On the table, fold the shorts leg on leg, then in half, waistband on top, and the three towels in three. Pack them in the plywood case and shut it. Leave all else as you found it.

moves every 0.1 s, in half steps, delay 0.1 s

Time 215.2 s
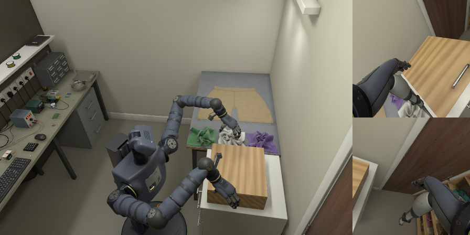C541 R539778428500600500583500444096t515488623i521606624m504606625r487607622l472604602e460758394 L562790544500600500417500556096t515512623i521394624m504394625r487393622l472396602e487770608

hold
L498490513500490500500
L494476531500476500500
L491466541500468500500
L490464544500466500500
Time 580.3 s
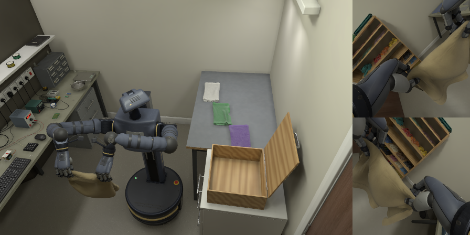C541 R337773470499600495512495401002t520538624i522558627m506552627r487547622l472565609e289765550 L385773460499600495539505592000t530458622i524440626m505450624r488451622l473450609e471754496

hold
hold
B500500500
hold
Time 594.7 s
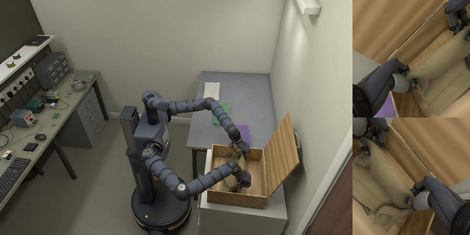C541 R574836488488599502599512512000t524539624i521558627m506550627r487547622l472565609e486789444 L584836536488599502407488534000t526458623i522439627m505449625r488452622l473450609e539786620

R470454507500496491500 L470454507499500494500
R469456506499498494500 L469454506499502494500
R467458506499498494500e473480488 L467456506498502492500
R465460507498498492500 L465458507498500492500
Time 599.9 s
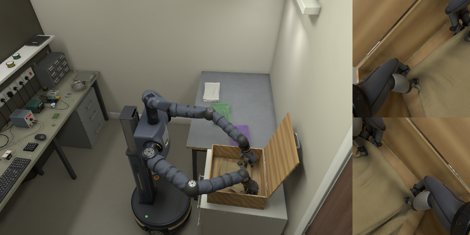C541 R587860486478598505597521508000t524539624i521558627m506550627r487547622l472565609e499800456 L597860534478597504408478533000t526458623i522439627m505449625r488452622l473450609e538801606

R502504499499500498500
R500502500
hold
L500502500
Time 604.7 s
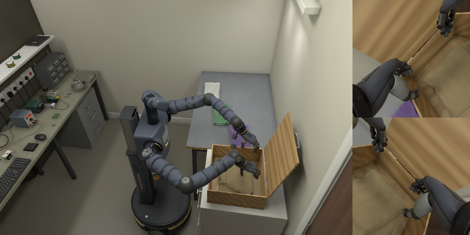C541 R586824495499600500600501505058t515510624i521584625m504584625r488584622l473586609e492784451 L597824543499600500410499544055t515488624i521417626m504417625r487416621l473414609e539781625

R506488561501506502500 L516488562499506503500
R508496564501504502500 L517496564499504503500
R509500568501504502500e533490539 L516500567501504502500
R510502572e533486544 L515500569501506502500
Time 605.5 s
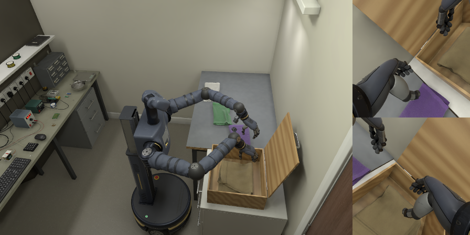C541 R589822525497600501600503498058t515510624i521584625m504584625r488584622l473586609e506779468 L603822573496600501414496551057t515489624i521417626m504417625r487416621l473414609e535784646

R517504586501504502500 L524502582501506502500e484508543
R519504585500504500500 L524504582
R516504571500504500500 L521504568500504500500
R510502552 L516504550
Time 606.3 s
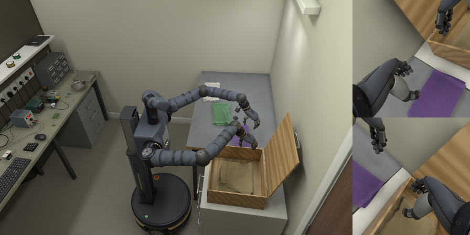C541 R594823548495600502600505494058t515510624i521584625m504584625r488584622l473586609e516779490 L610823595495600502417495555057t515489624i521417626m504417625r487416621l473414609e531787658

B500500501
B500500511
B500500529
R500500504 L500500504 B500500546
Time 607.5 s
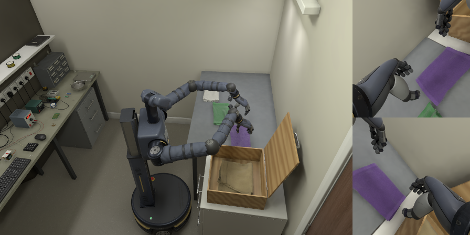C541 R595823582495600501599505515058t515510624i521584625m504584625r488584622l473586609e530779509 L601823632495600501407495537057t515489624i521417626m504417625r487417621l473414609e511787677

hold
R507510501t500504500i500496500m500497500r500497500l500498500 L507510501t500497500i500503500m500504500r500503500l500503500
R517522498t500505500i500497500m500499500r500496500l500496500 L518522499t500495500i500502500m500502500r500504500l500504500
R526538497499502503500t501517498i500491499m500495499 L527538499501500502500t501483498i500508499m500504499
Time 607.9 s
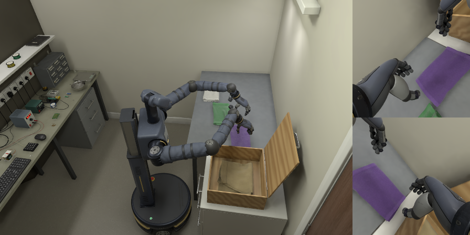C541 R596824582495600501599505515054t515512624i521581625m504582625r488582622l473584609e530779509 L602824632495600501407495537054t515488624i521419626m504419626r487418621l473416609e512787676

R530548497t500504500i500497500m500498500 L531548499501498502500t500496500i500502500m500502500
R529554498498502501500t501513498i500492499m500494499 L532554501t500503500m500501500
R526554497t500493501i500503501m500500501 L530554500503498501500
R524554498498502501500 L527552499
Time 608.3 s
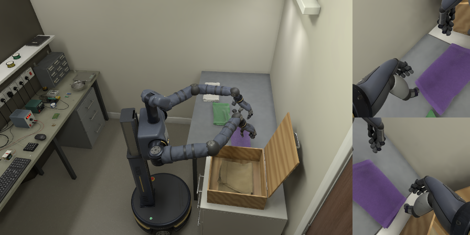C541 R603836581494600500599506514037t516524623i521574625m504577625r488580622l473582609e532787514 L609836632493600502407493536047t515484624i521421626m504421625r487420621l473418609e517793670

R523552497 L524554498
R518554499501502502500 L520556498500500500500
R515556499e502524517 L517556498501498502500
R513556500498502501500 L513556500e509522479
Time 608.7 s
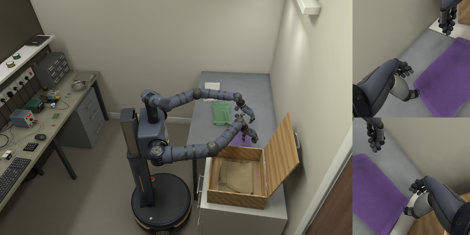C541 R607847581492600500599508512049t515515624i521579626m504579626r488580622l473582609e532792517 L613847632492600502407492535049t515485624i521421626m504421625r487420621l473418609e519797666

R511554499498502501500 L511556499e507520483
R506556499 L507556501e507520487
R504558500 L505558497e506528485
R505546497 L504544500
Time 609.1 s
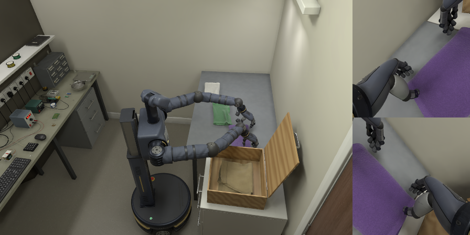C541 R609859581491600499599509511049t515515624i521579626m504579626r488580622l473582609e532798521 L615859631492600503407491535049t515485624i521421626m504421625r487420621l473418609e521802661

R502532499 L502532499
R498518501 L498516501
L499504498
Rt500499500
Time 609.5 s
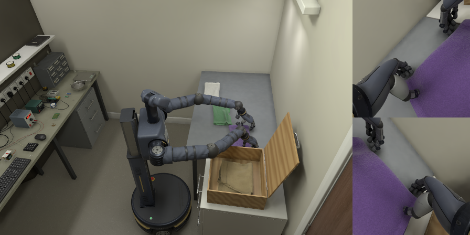C541 R609865581491600499599509512049t515515624i521579626m504579626r488580622l473582609e532802522 L616865631492600502407492535049t515485624i521421626m504421625r487420621l473418609e521806660

hold
Rt500502501i500497500m500497500r500498500l500499500 L500502500501500502500t500498501i500503500m500503500r500502500l500501500
R497502499499500503500t500505501i500495500m500494500r500495500l500496500 L498500501502500504500t500495501i500505500m500505500r500505500l500504500
R497502499500500504500t500505500i500494500 L496500502502500504500t500495500i500506500m500505500
R497502499500500504500t500506500i500494500m500494500r500495500l500496500 L496502502502500504500t500495500i500506500m500505500r500505500l499504500
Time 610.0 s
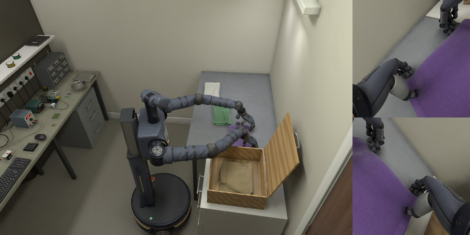C541 R609865581490600499599510512044t515517625i521576626m504576626r488578622l473580609e532802523 L616865631491600503407490535045t515483625i521424626m504424625r487422621l473420609e522806659

R496502500500500504500i500494500m500494500r500495500l500496500 L496502502502500504500t500495500i500506500m500505500r500505500l499504500
R495502498499500503500t501506500i500494500m500494500r500495500l500496500 L496502502502500504500t500495500i500506500m500505500r500505500l500504500
R496502497499500503500t501506500i500493500m500494500r500495500l500496500 L496502502502500504500t500495500i500506500m500505500r500505500l500505500
R497502499498500505500t501506500i500493500m500494500r500495500l500496500 L496502502501500506500t500494500i500506500m500505500r500505500l500505500
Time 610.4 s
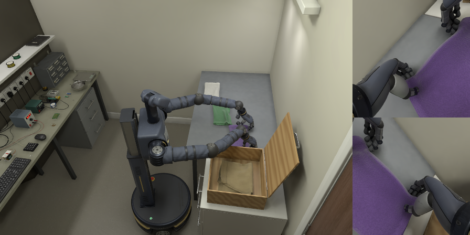C541 R608865581487599499598513512030t515523625i521568626m504568626r488570622l473574609e532802523 L615865632488599505407487534032t515478625i521432626m504431625r487430621l472426609e522806658

R496502500498500505500t500507499i500493499m500494499r500495500l500496500 L495502503501500506500t500494500i500507500m500505500r500505500l500505500
R497502499498500505500t500507499i500493499m500494499r500495500l500495500 L496502502503500505500t500493500i500507500m500505500r500505500l500505500
R497502499499500507500t500507500i500494500m500494500r500495500l500495500 L496502500503500505500t500493499i500507499m500505500r500505500l500505500
R497502499499500507500t500506500i500495500r500495500l500495500e497512511 L496502500502500508500t500493499i500508499m500505500r500505500l500505500
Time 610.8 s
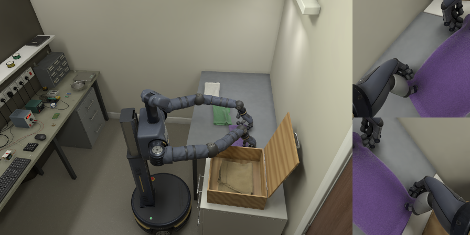C541 R607865580483599498598517512019t515527625i521561625m504561625r488565622l473569609e532802524 L613865632484599506408483534021t515473625i521438626m504437625r487435621l472431609e523805657

R497502499500500509500t500506500i500494500m500495500r500495500l500495500e495516512 L496502502503500510500t500493499i500507499m500505500r500505500l500506500
R497504499499500510500t500508499i500493499m500494499r500495500l500494500 L498500501505500509500i500507500m500505500r500505500l500506500
R495504498499500510500t500509499i500492499m500494499r500495500l500494500 L496500502504500507500t500494500i499508500m500506500r500505500l500506500
R493502499t500504499i500497499m500494500r500495500l500494500 L496500502503500505500t500494500i499503499m500506500r500505500l500506500
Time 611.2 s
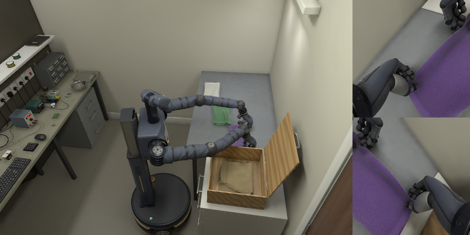C541 R606865580477597498597523511011t515531626i521557626m504556626r488558622l472562610e531804528 L613865632478597508409476534011t515468625i522442627m504442626r487442622l472439609e524805653

R495502498499500503500t500509498i499494498m500497499r500492500l500492500 L496502505t500492499i499502498m500507499r500505500l500506500
Rt502525492i499486495m501493497r500492500l500491500 Lt500496499i500501499m500508499r500505500l500506500
Rt504538483i498479491m501490494 L497502504500500500500i500501498m500509498r500505500l500506500
Rt505543477i498476488m501488493 Lt501482494i499514495m501506496r500505500l500505500
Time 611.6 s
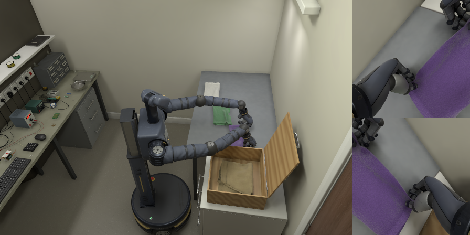C541 R605865580474597497596526511006t515533626i522554626m504555626r488549622l472551610e531804529 L612865632476597509409474533008t515468626i521445627m503447628r487449622l472447610e525804651

Ri497477489 Lt503467487i498522491m501509494
Rt505541478m501487494 Lt505456478i497527488m502513492
hold
Ri498476489
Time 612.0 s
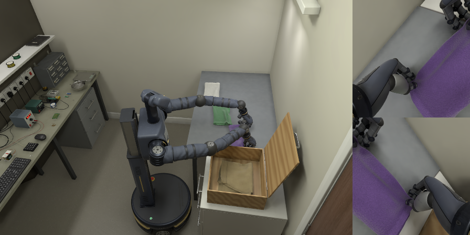C541 R605865580474597497596526511004t516536625i521554626m505555626r488549622l472549610e531804529 L612865632476597509409474533004t516465625i522447626m505446627r487452622l472451610e525804651

hold
Rm499486493 Lm496514492
hold
hold
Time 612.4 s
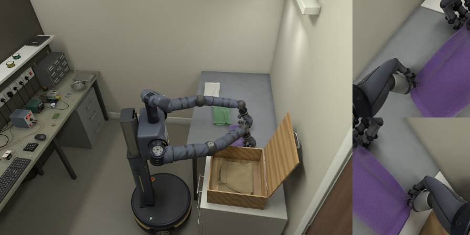C541 R605865580474597497596526511004t516536625i521554626m503555626r488548622l472549610e531804529 L612865632476597509409474533003t516465625i523448626m506446627r487452622l472451610e525804651

R500492500t505541478 L501492502
R498480501i498476488 L499478503
R493466499502500495500 L496464505497500495500
R489454497502500487500 L489454504494502489500
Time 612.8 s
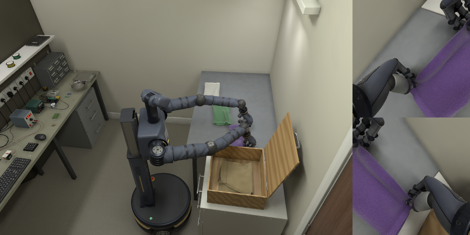C541 R605862581474597497596526512003t515536625i521554626m502554626r488548622l472549610e531803529 L612862632476597509409474533003t516465625i522448626m505446627r487453622l472451610e525803652

R481450499503500485500 L481450503492502486500
R473452501504500486500 L475450504492502486500
R471452502504500486500 L473452505492502486500
R473452501504500486500e499466453 L473452505492502489500e468480558
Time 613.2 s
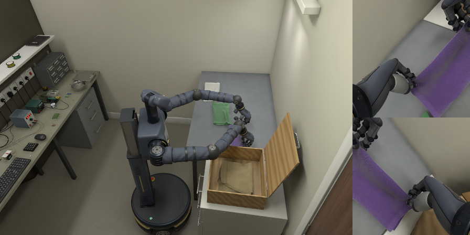C541 R601852581485599500598515512003t515536625i520554626m502555626r488548622l472549610e533799517 L608852633485599504408485536003t516464625i522447626m505445627r487453622l472451610e519800666

R475452500502500487500e497462465 L477452503494502489500e473474547
R475452500500500491500m503486493 L479450503497502490500e476480536
R478452501499500494500 L479450503498500492500e476484531
R480452502499500494500 L479450503498500492500i496526487e480478527
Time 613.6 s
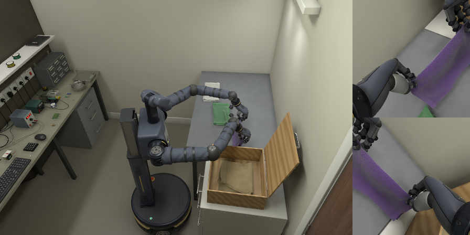C541 R596842581493600501599507512003t516537625i521555626m504555627r488548622l472549610e532791509 L603842634493600501407493537003t516464625i522447626m505445627r487452622l472451610e513796676

R479454500499502494500i498475488 L480452502499502494500
R479452500498500492500 L482452501499502494500
R484460500499500494500 L485460501499500494500
R488472500500500496500 L488472502500500496500
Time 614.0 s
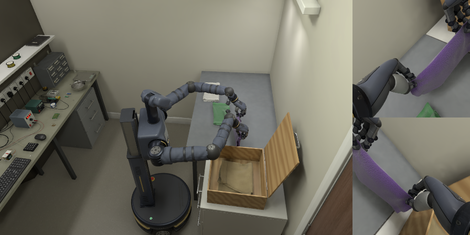C541 R591831581499600500599501512003t517537625i522555627m505556627r488548622l472549610e531785506 L599831634499600500407499538003t516464625i521447626m505445627r487452622l472451610e508791682

R496486500 L494484501
hold
hold
hold
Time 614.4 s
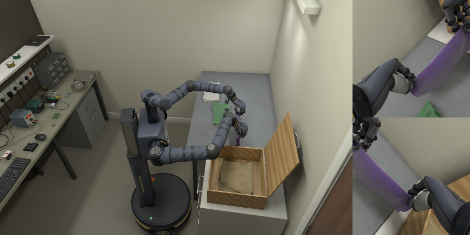C541 R591829582500600500599500512003t517537625i522555627m505556627r488548622l472549610e531784505 L598829634500600500407499538003t516464625i521447626m505445627r487452622l472451610e507790682

R497500499 L500500500499500498500
hold
hold
hold
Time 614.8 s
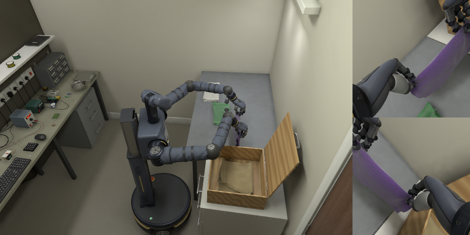C541 R591829582500600500599500512003t517537625i522555627m505556627r488548622l472549610e531784505 L598829634500600500407500538003t516464625i521447626m505445627r487452622l472451610e507791682

hold
hold
hold
hold
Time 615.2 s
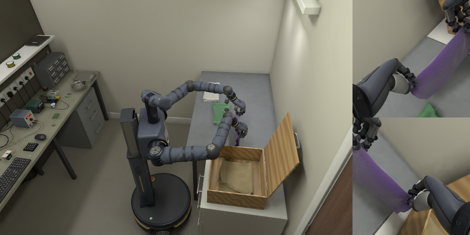C541 R591829582500600500599500512003t517537625i522555627m505556627r488548622l472549610e531784505 L598829634500600500407500538003t516464625i521447626m505445627r487452622l472451610e507791682

hold
hold
hold
hold
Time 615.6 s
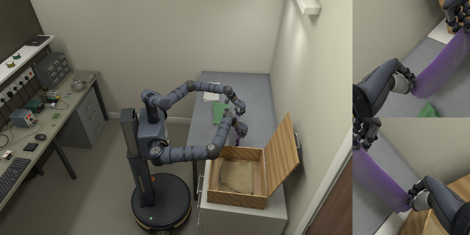C541 R591829582500600500599500512003t517537625i522555627m505556627r488548622l472549610e531784505 L598829634500600500407500538003t516464625i521447626m505445627r487452622l472451610e507791682

R497480499 L497480499
R495458498 L496458497
R489436492499502498500 L493436492499502498500
R485426485 L488426486
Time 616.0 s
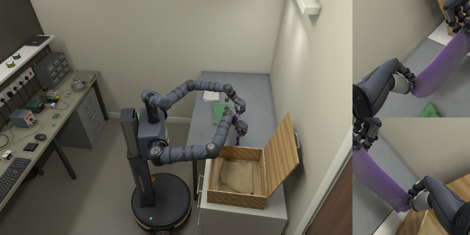C541 R590824581500600500599500512003t517537625i522555627m505556627r488548622l472549610e531782505 L598824634500600500407500538003t516464625i521447626m505445627r487452622l472451610e507789682

R482428480501502497500e489460483 L485428481501502497500
R480438477e489466479 L485438476
R479450470499502498500e487472473 L482450471
R477460462499502498500e486476466 L478458464499502498500
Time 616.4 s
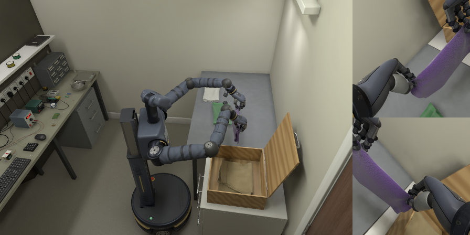C541 R586809577502600500599498510003t517537625i522555627m505556627r488548622l472549610e528774502 L595809629502600500408502539003t516464625i521447626m505445627r487452622l472451610e507783681

R473462451499502498500 L474462453
R466464441499502498500 L468466442499500498500e504472486
R463468431 L465468432501500497500
R461474428499502498500 L461472428
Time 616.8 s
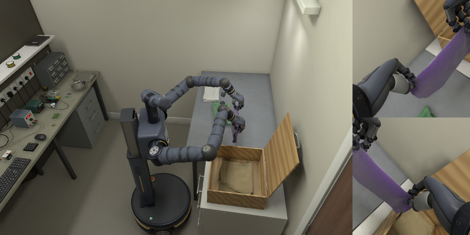C541 R580801566504600499600496508003t517537625i522555627m505556627r488548622l472549610e525770492 L589801618503600499408503539003t516464625i521447626m505445627r487452622l472451610e508778679

R460478426 L462478425499500498500
R460482426500502500500 L463484427
R462490430500502500500e461500432 L464490429499500498500
R463496431499502498500 L465494431
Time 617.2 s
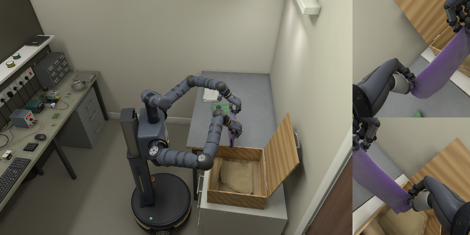C541 R572797550505600499600495507003t516537625i522555627m505556627r488548622l472549610e518770476 L581797602504600499408504539003t516464625i521447626m505445627r487452622l472451610e510774674

R463498431 L464498433e511480474
R463500431500502500500 L464500433499500498500
R463500431500502500500 L465500432
R463500431 L465502431
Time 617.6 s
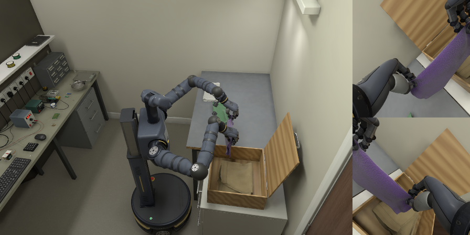C541 R563797533506600499600494505003t516537625i522555627m505556627r488548622l472549610e507773459 L573797585506600499408506539003t516464625i521447626m505445627r487452622l472451610e513769666

R465500431500502500500 L465502431
R464502429 L465502431
R463502431 L465502431e511478453
R464502433498502501500 L465502432499500498500
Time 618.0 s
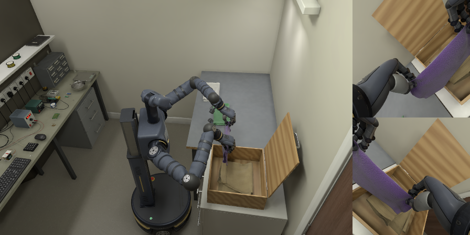C541 R556797520506600499600494504003t516537625i522555627m505556627r488548622l472549610e498776451 L566797572506600499408506539003t516464625i521447626m505445627r487452622l472451610e516767659

R465502435499502498500 L466502434
R467504436 L468504438
R469510439500502500500 L469510439
R471518443499502503500 L470518441
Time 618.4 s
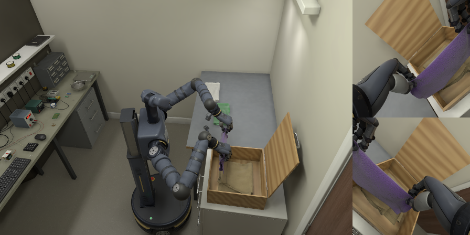C541 R549798506507600499600493503003t516537625i522555627m505556627r488548622l472549610e485782441 L559798558507600498408507539003t516464625i521447626m505445627r487452622l472451610e518764649

R474534444499502503500 L474534444501500502500
R476546447 L477546449e510506456
R482544458501502502500 L480544459e508506464
R486532469 L485532472
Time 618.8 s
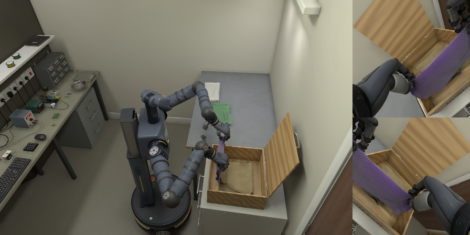C541 R543806494506600499600494502003t516537625i522555627m505556627r488548622l472549610e472789435 L554806546506600499408506539003t516464625i521447626m505445627r487452622l472451610e521764638

R492516486 L493518488
hold
hold
hold
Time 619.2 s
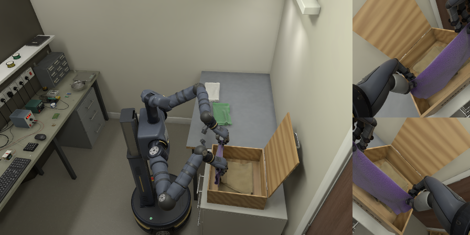C541 R542809491505600499600495501003t516537625i522555627m505556627r488548622l472549610e466792434 L552809543506600499408506539003t516464625i521447626m505445627r487452622l472451610e522765634

hold
hold
hold
hold
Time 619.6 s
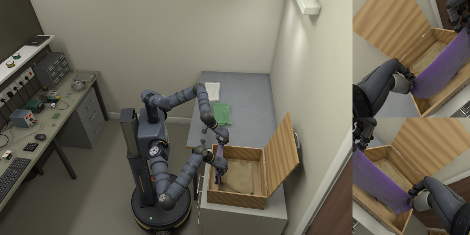C541 R542809491505600499600495501003t516537625i522555627m505556627r488548622l472549610e466792434 L552809543506600499408506539003t516464625i521447626m505445627r487452622l472451610e522765635

hold
hold
hold
hold
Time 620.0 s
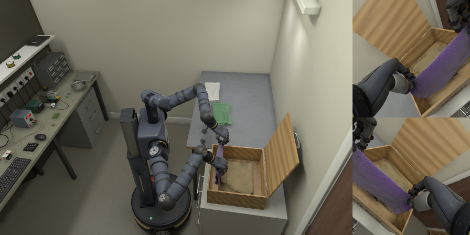C541 R542809491505600499600495501003t516537625i522555627m505556627r488548622l472549610e466792434 L552809543506600499408506539003t516464625i521447626m505445627r487452622l472451610e522765635

hold
R498508501499500503500 L498508501500500504500
R497520499501500506500 L498520501502500508500
R497532499503500510500 L496532500503502510500
R496540500502500512500 L494540501502500512500
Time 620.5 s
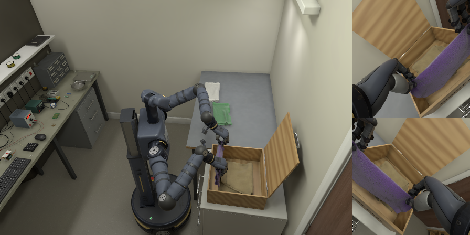C541 R542812491502600500600498501003t516537625i522555627m505556627r488548622l472549610e466792433 L552812543502600500408502539003t516464625i521447626m505445627r487452622l472451610e523767634

R494544501503500514500 L495544503503500514500
R494544501503500514500 L495544503503500514500
R494544501503500514500 L494542501503500514500
R492542502502500517500 L492544502502500517500e507520496
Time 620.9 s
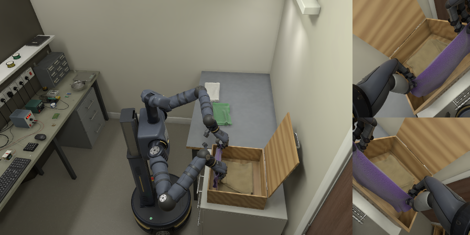C541 R540821491492600502600508501003t516537625i522554627m505556627r488547622l472549610e466793433 L550821543491600502408491539003t516464625i521447626m505445627r487452622l472451610e525773633

R489542501502500517500 L490544503502500517500
R489544501502500517500 L490544503502500517500
R492544502504500516500 L492542502504500516500
R496542502504500516500 L496542502504500516500
